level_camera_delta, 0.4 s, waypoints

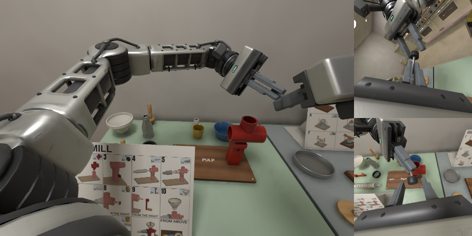R 223 126 240, 2 70 72, 99 -11 7, 43. L 219 128 291, 52 21 -83, -41 91 -2, 5. Base. Head 41 34. Camera 498, 0 56 83, 100 0 0

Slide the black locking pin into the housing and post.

R500500500500500501457 L500500500500500500495 B500500500
